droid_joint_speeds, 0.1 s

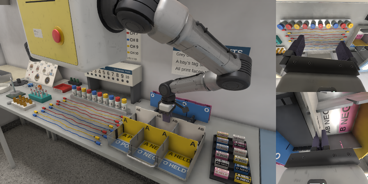R joints 53 36 -104 101 50 -65 -17, 374 -152 85, 0 0 -100, -100 -9 0, 4. L joints 10 56 -14 122 61 -102 32, 393 369 310, 6 -6 -100, -6 -100 5, 94. Torso joints 606. Base. Camera -354 -528 609, 72 56 -41, 61 -79 -1

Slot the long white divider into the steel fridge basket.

[0.01, 0.00, 0.01, 0.00, 0.03, -0.01, -0.01, 1.00, 0.00, 0.00, 0.00, 0.00, 0.00, 0.00, 0.00, 0.00, -0.001, 0.000, 0.000, 0.00]
